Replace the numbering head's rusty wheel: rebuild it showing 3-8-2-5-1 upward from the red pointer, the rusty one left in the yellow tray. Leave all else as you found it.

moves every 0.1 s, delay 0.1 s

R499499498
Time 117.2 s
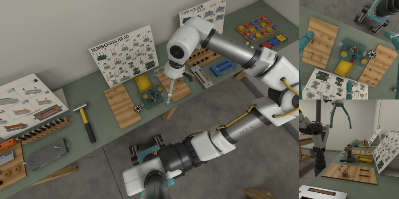C569 R526643322500600500407500464175t500404700i583548700m417548700e606580284

R499499499
R500499499500500501500
R501499501500500503500
R502498502501501505500e511508496
R503498503501501507500e515509493
R504498504501501509500e518511490
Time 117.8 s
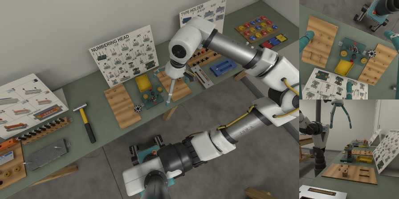C569 R527643322497600500407497464175t500404700i583548700m417548700e608581283

R504498506501501511500e521515490
R505498509501501513500e525519489
R505498510501501516500e527523489
R505498511502501518500e530528488
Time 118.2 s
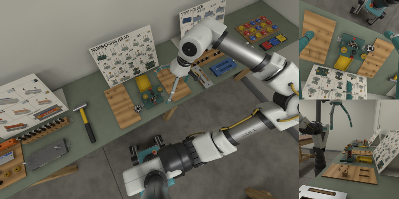C569 R527643325483599501407485466175t500404700i583548700m417548700e616586279

R504497512503501520500e532532488
R503497514503500522500e532536488
R501496516503500524500e532541490
R500496517504500525500e532547492
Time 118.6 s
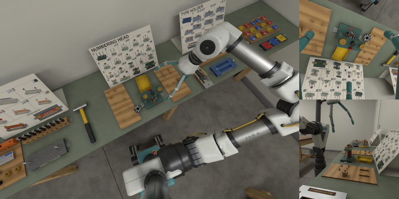C569 R527642330464593503412467466175t500404700i583548700m417548700e623594276

R497495519505500527500e530552495
R494494520506499528500e528555497
R490494520506499529500e524559502
R485493521507498529500e520562507
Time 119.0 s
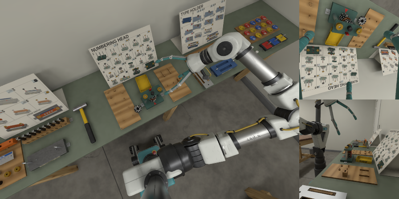C569 R524639337434575507429441463175t500404700i583548700m417548700e635613273

R481493521507498529500e515565513
R476492520507497528500e508564520
R472493517506496526500e503560523
R468495511504494522500e498556528
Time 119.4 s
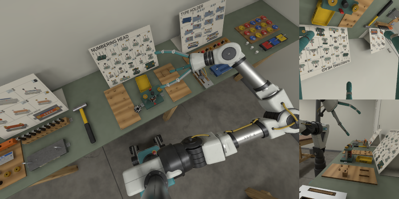C569 R517636344413549510452424456175t500404700i583548700m417548700e638634278

R466498504503493517500
R464502496502490511500
R465506487502488505500e484531533
R466512480501485499500e483520531
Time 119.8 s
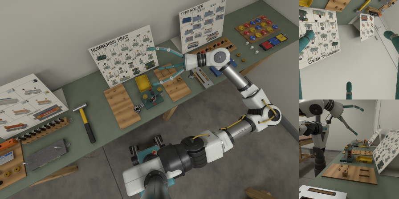C569 R507635345405532504470418451175t500404700i583548700m417548700e636647287

R469516473502483494500e482507529
R471520468502482490500e478505533
R475522469503482486500e476502534
R478523470503483483500e475498534
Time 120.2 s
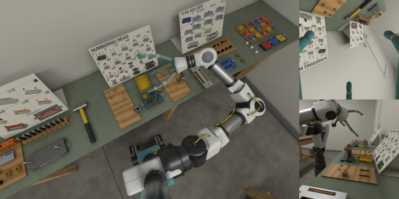C569 R497640337407536488477420444175t500404700i583548700m417548700e629653299

R481522471505484481500e474493533
R484522474506485480500e473485531
R488522477507486479500e472481529
R491521481508487478500e472477527
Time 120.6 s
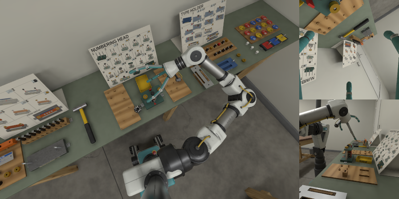C569 R492649326420554473473428436175t500404700i583548700m417548700e620651310

R495520485509489477500e473475524
R498517489510491477500e474472521
R502514492510493477500e474470518
R504512495511494477500e477468514
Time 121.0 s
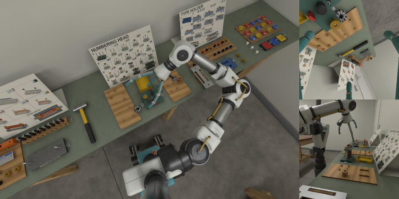C569 R491659321443577470465445424175t500404700i583548700m417548700e608640320

R507509499511495478500e478467511
R509507502511497479500e480466508
R510504504511498480500
R511501505511500481500e483468502
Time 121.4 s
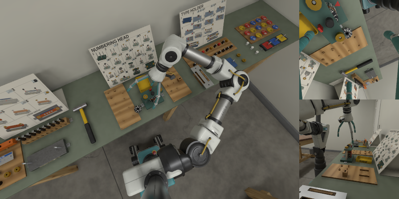C569 R496663321466591478458464417175t500404700i583548700m417548700e601629323

R512499505511500482500e485471501
R512497506510501483500e487471499
R512496506509501485500e489475498
R510495506508501487500e491479498
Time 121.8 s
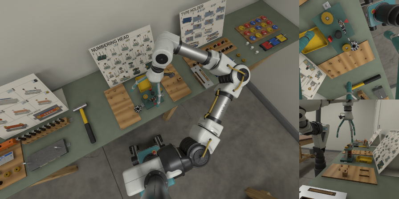C569 R501664325485598489452483414175t500404700i583548700m417548700e595619324

R509495505507501490500e493483497
R507495504506501492500e496487497
R506495503505501493500e497489497
R504496502504501495500
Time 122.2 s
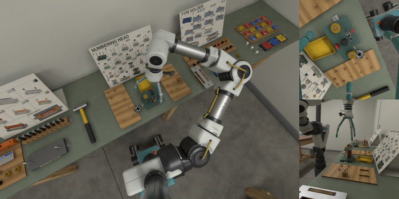C569 R505663327495600497450495413175t500404700i583548700m417548700e593614323

hold
hold
hold
hold
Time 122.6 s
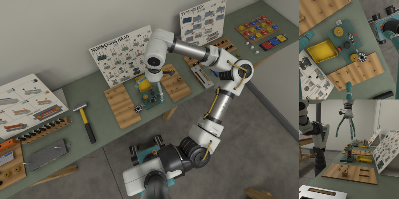C569 R506662328500600500449500414175t500404700i583548700m417548700e592612323

hold
hold
hold
R499498497
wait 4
R499501499t500504500i496498500m504498500
R499503499t500510500i491495500m509495500
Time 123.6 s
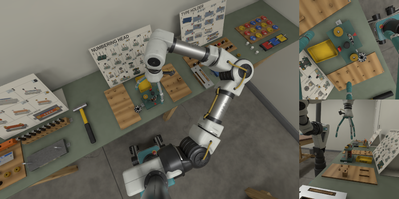C569 R506662328500600500449500414175t500404700i583548700m417548700e592611323

R499504499t500512500i490494500m510494500
R499505499t500511500i491495500m509494500
R499504499t500511500i491495500m509495500
R499505499t500511500i491495500m510495500
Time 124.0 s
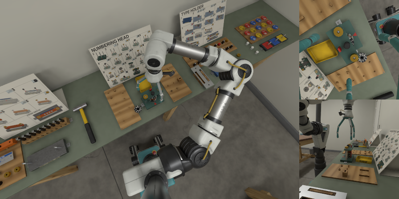C569 R506663328500600500449500414148t500420700i570540700m430540700e592612323

R500504499t500511500i491495500m510495500
R500505499t500511500i491494500m510494500
R500505499t500511500i491494500m509494500
R499505500t500511500i490494500m510494500
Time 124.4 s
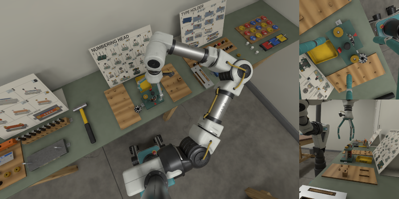C569 R506665328500600500449500414122t500433700i559534700m442534700e592613323

R499505500t500511500i490495500m510494500
R499505500t500511500i490495500m510494500
R499505499500501499500t500512500i490494500m510494500
R499504499t500512500i490494500m510494500
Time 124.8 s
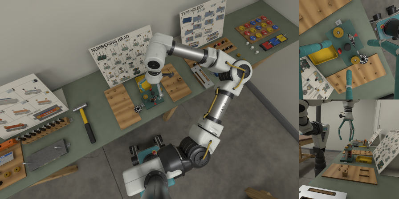C569 R506667328500600500449500414088t500450700i545526700m456525700e593614324

R499504499t500512500i490494500m511494500
R499504499t500512500i489494500m511494500
R500505499t500512500i489494500m511494500
R499505500t500512500i489494500m511494500
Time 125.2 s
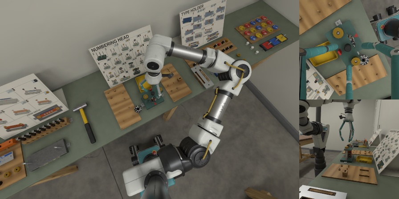C569 R506669329500600500449500414056t500467700i531518700m470517700e592615324

R499505500t500506500i495497500m505497500
R499504500t500503500i495497500m504498500
R499504499t500504499i495497499m505497499
R499505499t500510497i488493496m512493496
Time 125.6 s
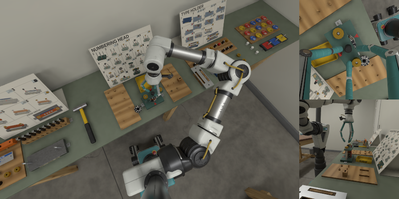C569 R506671329500600500449500414038t500476700i523513700m478513700e592615324

R499505499t500499500i499500500m499500500
R499506500m496502501
R500508500i505503502
R500512499
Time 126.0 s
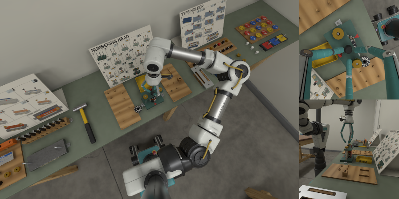C569 R506673329500600500449500414031t500478699i518511699m481511699e593616324

R500517499
R499521499
R499516499
R499509499
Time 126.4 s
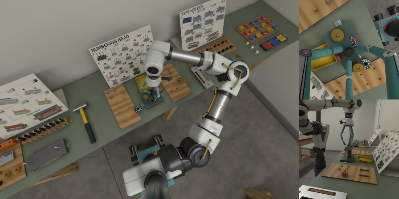C569 R506678329501600500449500414033t500476700i520512700m480511699e593619325

hold
hold
hold
Rt500503500i498498500m502499500
Rt500505500i496497500m504498500
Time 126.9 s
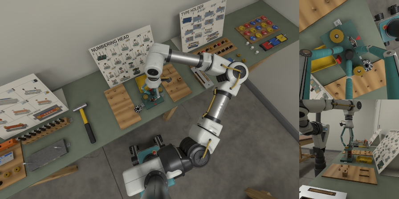C569 R506681330500600500449500414033t500477700i520512700m480511699e593620325

Rt500505500i496497500
Rt500505500i496498500m504498500
Rt500505500i496498500m503498500
Rm503498500
